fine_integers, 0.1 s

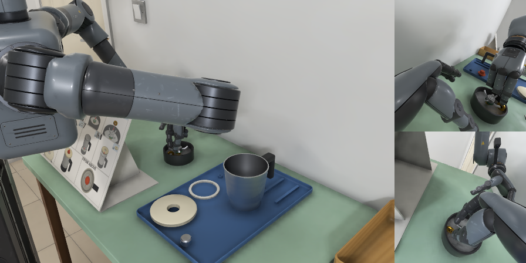R 400 128 62, -24 -2 -97, -5 100 -1, 3, tips 17 33 124, 25 60 125, 6 44 75, -13 40 67. L 455 246 67, -27 -79 -55, -92 38 -9, 96, tips 17 13 122, 29 -106 123, 6 -107 125, -13 -40 67. Base. Camera 140 -845 618, 29 84 -45, 94 -35 -4
39974,12812,6154,710,-29010,211,292,1694,3254,12383,2466,6000,12516,560,4393,7523,-1308,4006,6701,45514,24608,6731,12122,-19082,7541,9600,1685,1292,12186,2906,-10600,12348,560,-10692,12459,-1310,-4015,6671,0,0,0

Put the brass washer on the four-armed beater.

39900,12860,5646,717,-29015,210,232,1706,3256,12387,2458,6046,12503,560,4345,7515,-1309,4055,6695,45514,24612,6723,12120,-19081,7540,9600,1683,1261,12196,2905,-10594,12350,560,-10686,12460,-1290,-4018,6661,10,-2,-1
